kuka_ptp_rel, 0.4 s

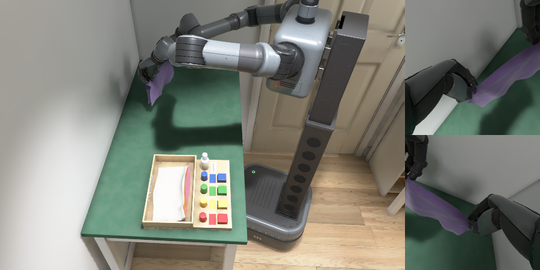R joints 55 39 -58 99 34 -77 67, 644 -55 190, -1 1 -100, 100 1 -1, 0, tips 17 46 121, 25 58 124, 6 57 124, -13 53 121. L joints 98 59 -115 106 53 -45 91, 647 129 191, -1 0 -100, -100 0 1, 0, tips 17 -46 120, 25 -59 124, 6 -58 123, -13 -55 121. Torso joints 708. Base. Camera -38 1127 1051, 27 -64 -72, -92 -40 0

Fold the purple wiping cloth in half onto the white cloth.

R: PTP_REL {A1 -0.42, A2 -3.87, A3 -1.36, A4 3.43, A5 -4.10, A6 -8.30, A7 9.27}
L: PTP_REL {A1 -0.86, A2 7.43, A3 -1.46, A4 3.86, A5 -2.77, A6 6.26, A7 -7.17}
